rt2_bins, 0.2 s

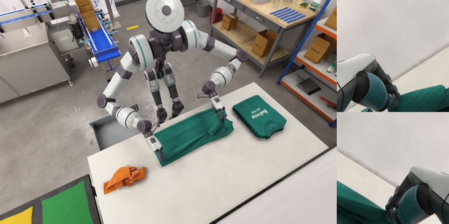R 688 -354 873, 54 0 -84, 84 0 54, 0, tips 21 45 154, 30 61 155, 7 63 154. L 643 160 941, 54 0 -84, -84 0 -54, 0, tips 20 -51 154, 31 -59 154, 5 -64 155. Base. Camera 1179 -477 2094, -54 23 -81, 44 89 -5

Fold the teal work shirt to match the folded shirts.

0 127 128 127 128 128 128 255 128 128 128 128 128 128 128 128 128 125 128 126 128 128 128 255 128 128 128 128 128 128 128 128 128 128 128 128
